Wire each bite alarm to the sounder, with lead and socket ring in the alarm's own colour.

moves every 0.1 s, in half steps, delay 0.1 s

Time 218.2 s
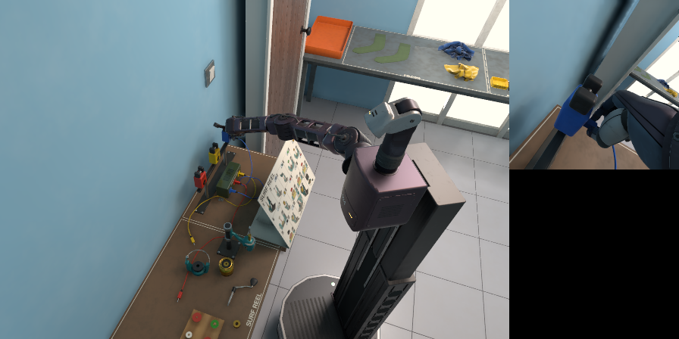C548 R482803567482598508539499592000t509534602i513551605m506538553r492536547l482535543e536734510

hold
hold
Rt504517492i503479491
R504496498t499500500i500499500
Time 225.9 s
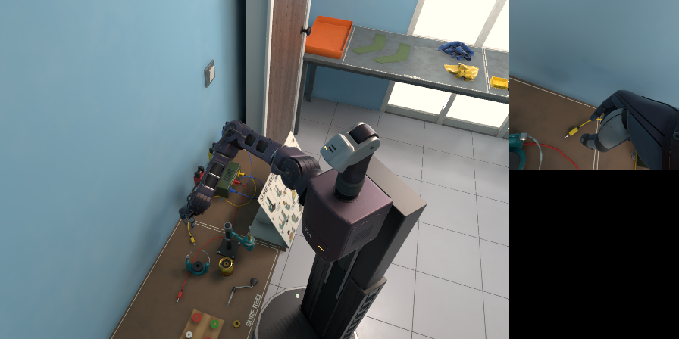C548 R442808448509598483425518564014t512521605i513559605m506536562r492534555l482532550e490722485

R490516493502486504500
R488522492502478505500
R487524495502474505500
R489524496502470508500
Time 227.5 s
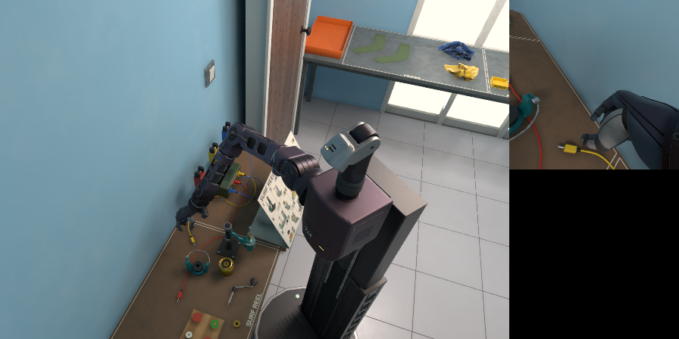C548 R437821452505598481401502483014t512521605i513559605m506536562r492534555l482532550e494726486

R508502512492472502500
R509502511496474502500
R510500508499478503500
R509500505501482502500
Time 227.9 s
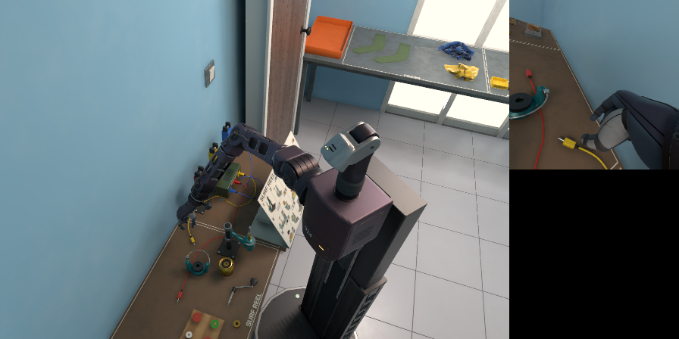C548 R439821455508597478407500464014t512521605i513559605m506536562r492534555l482532550e496727487

R508500503502486499500
R505500502502492499500
hold
hold
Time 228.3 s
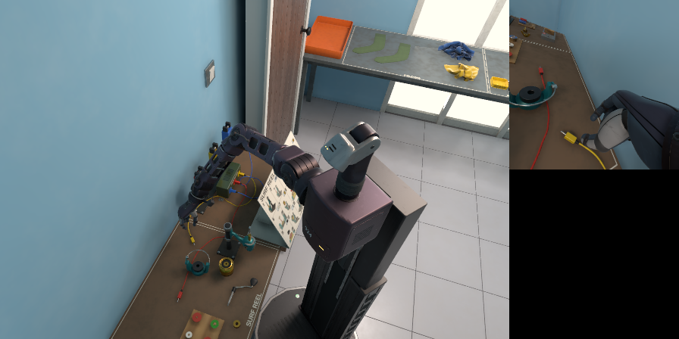C548 R440821456510597479410500456014t512521605i513559605m506536562r492534555l482532550e496727487

hold
hold
R503514497
R502532495
R503548492
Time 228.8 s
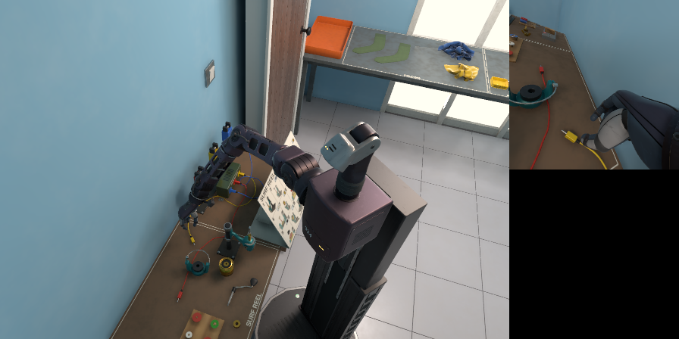C548 R440824455510597479410500456014t512521605i513559605m506536562r492534555l482532550e496730486

R503554492500502500500
R503554492
R503548492500502500500
R504542494
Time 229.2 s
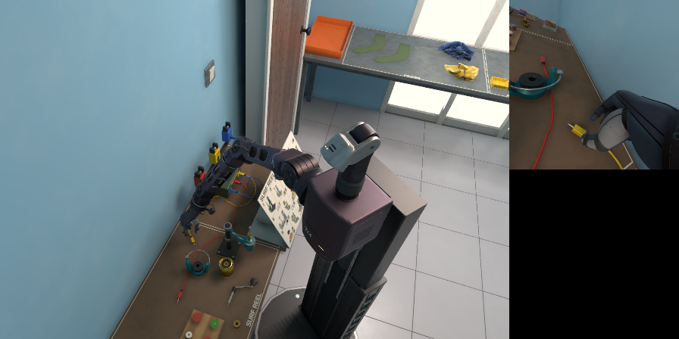C548 R441835454510597479410500457014t512521605i513559605m506536562r492534555l482532550e497741481

R502536495
R502528495
R503520497500500500500
R501510497
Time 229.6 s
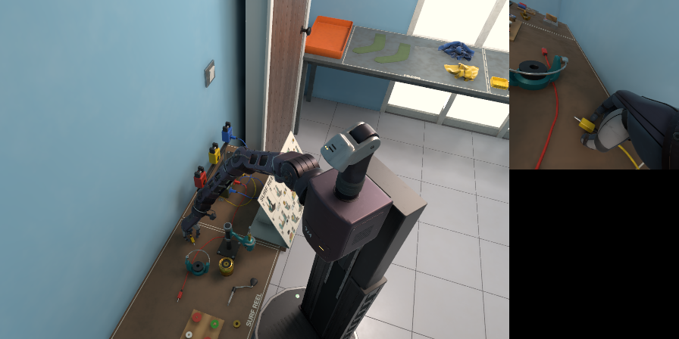C548 R441842454510597478410500457015t513521605i513559605m506536562r492534555l482532550e497747476

hold
hold
Rt500506500i500495500
hold
Ri500495500
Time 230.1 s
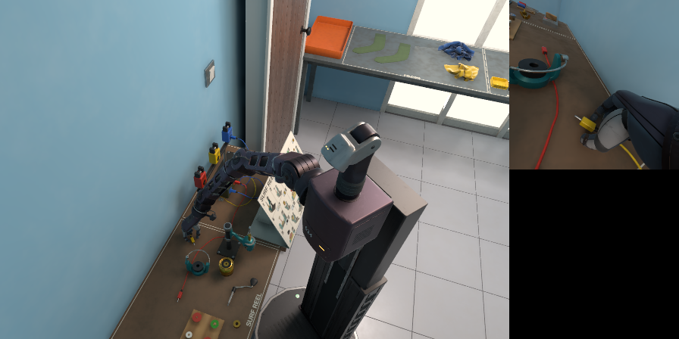C548 R441842454510597479410500457013t513521605i513557606m506536562r492534555l482532550e497748476

R501502497t500507499i500494500
Rt499508499
Ri500494500
Ri501494500
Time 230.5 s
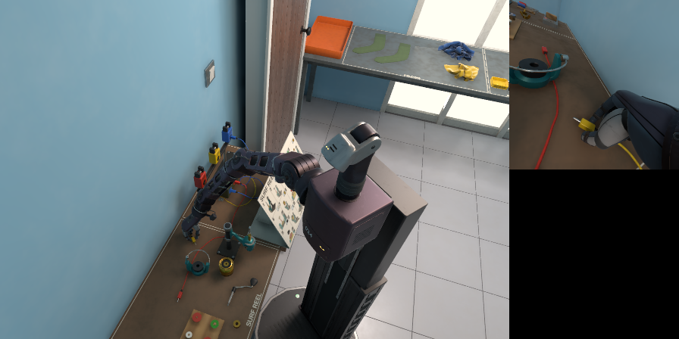C548 R441842454510597479410500457005t513526605i513551606m506536562r492534555l482532550e497748476

hold
Rt500508498i501492497m500500499
Rt501516495i502486494m500500497r500500498l500500498
Rt502521492i504481491l501500498
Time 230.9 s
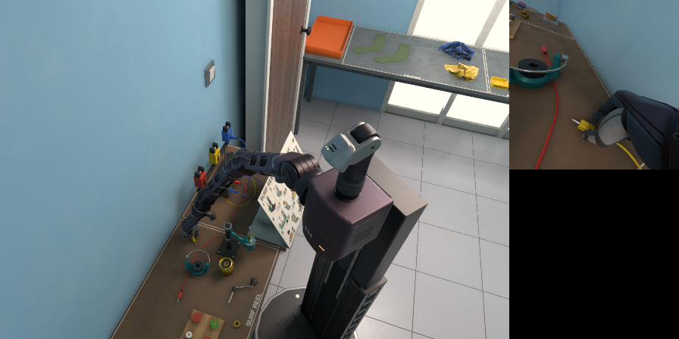C548 R441842454510597479410500457003t513527605i513548606m506537562r492534555l482532550e497748476

Ri503483492m500500497r500500498
Rt502522492i504482492m500500497r500500498l501500498
Rr500500498
Rt502521492m500500497r500500498l500500498
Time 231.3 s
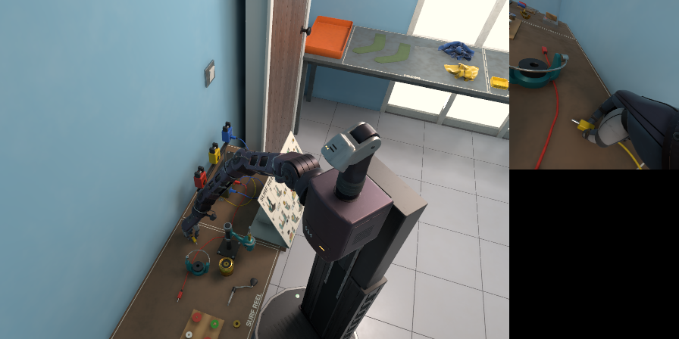C548 R441842454510597479410500457001t513528605i514547605m506537558r492534552l483533547e497748476

hold
Rm500500497r500500498l500500498
R500498496499506498500
R498496495501512497500
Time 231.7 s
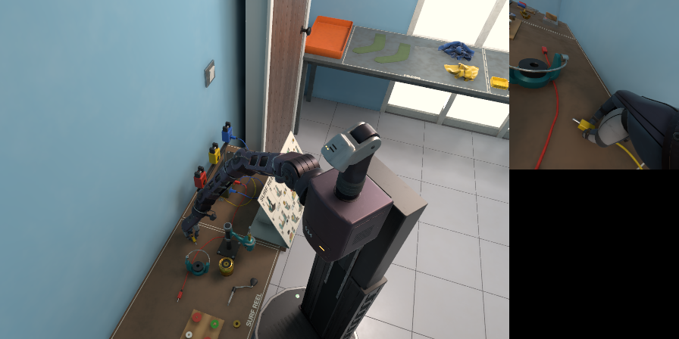C548 R441842453510597478409501459001t513528605i513547605m506537555r492534550l483533545e497747476

R498492495502516495500t502518493i503484493m500501498r500500498l500501499
R497488493504520494500t501513496i502490496l500501499
R498486490503526492500t501511497i501491497
R496482491505530491500t501510497r499501499l500501499
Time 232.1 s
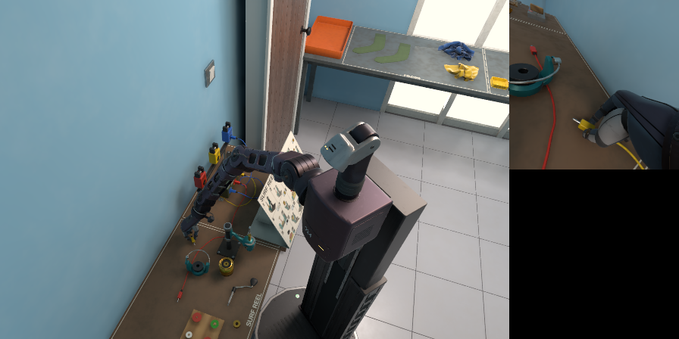C548 R440840452512597479404505472002t513529605i513548606m506538553r492534548l482533544e495743478

R496482491505532491500
R495480494505534491500t501512496i502488496
R498480495503534492500t502514495i503486494r500501499l500501499
R498478495504534494500t501512496i502488495
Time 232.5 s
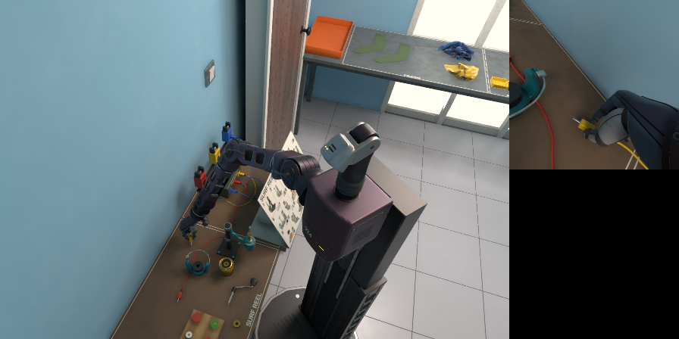C548 R439836451512597478401512500002t513529605i514548606m506538553r491535547l482535543e490736478

R500478496506534493500t501510497i501490496r500501499e476470496
R499476498505534491500i501489496
R500476500503532492500i502490497
R503476501503532492500
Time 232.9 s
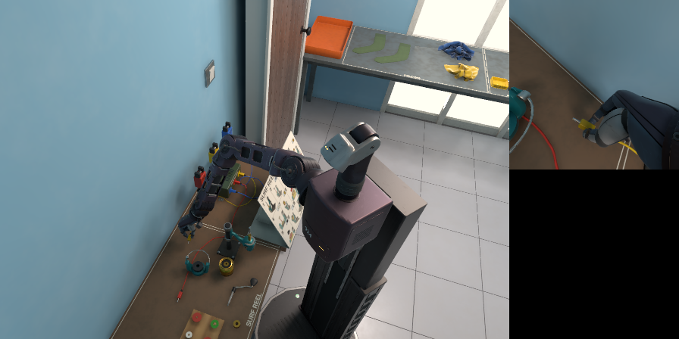C548 R439832451512597478404517521002t513529605i513549606m506538553r491536547l482535542e487730478

R504474500505534491500
R507474501504532489500
R510476502504528489500
R508476503504526489500
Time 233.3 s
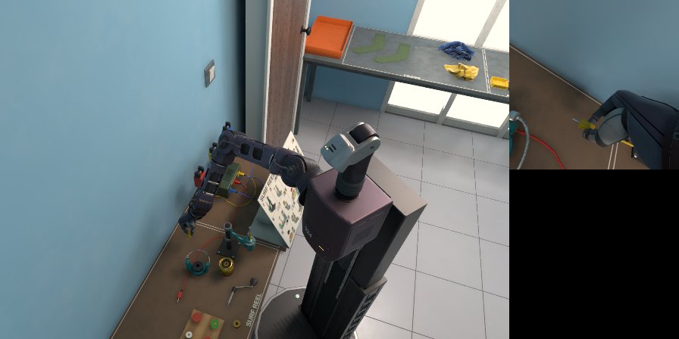C548 R440827451514597478412522543002t513529605i514549606m506538553r491536547l482535542e486726479

R508478503505524491500
R507482501503520492500
R507486501502516495500
R507488501502512495500
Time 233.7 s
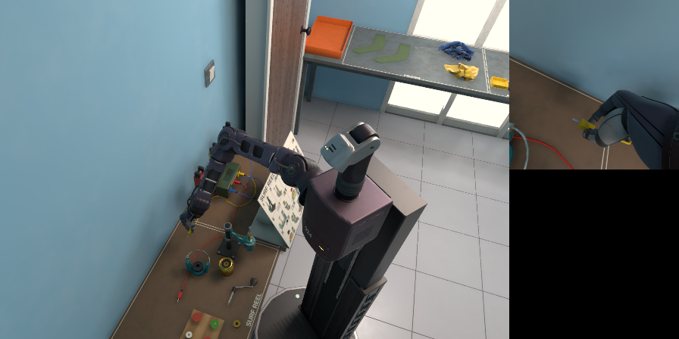C548 R441823452516596478421526556002t513529605i514549606m506538553r491536547l482535542e486724480

R504492500503508497500
hold
R501498497500500500500t502510497
hold
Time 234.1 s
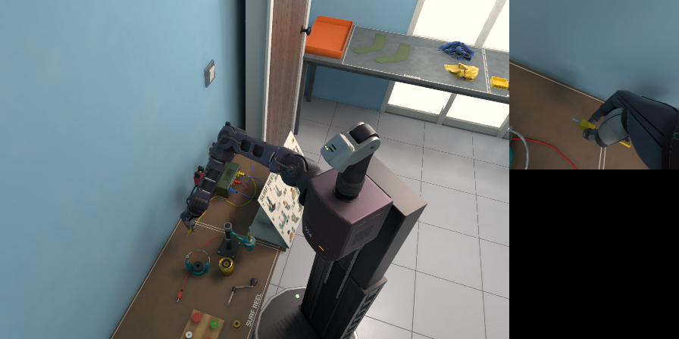C548 R442822452517596478424527559002t513529605i514549606m506538553r491536547l482535542e486724480

hold
B500500499
B500502492
B501507478
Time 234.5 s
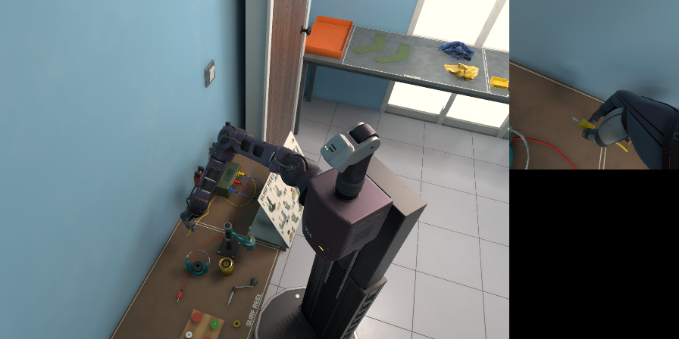C548 R442822453517596478424527560002t514529605i514549606m506538553r491536547l482535542e487724481

B503511461
B505515447
R503498497 B505518437
B505520431
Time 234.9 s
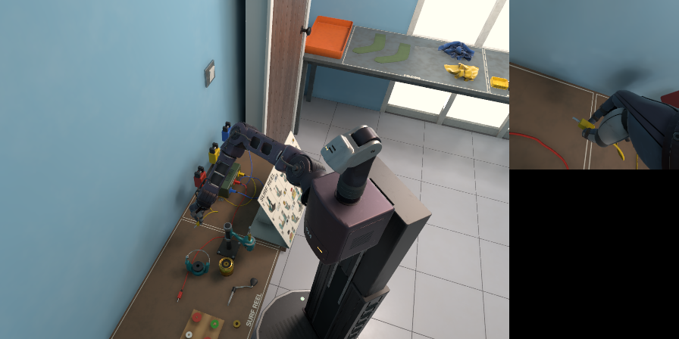C548 R453822466513596476434527570002t514529605i514549606m506538553r491536547l482535542e501724486

B506520429
B506520431
B505518437
B504514448
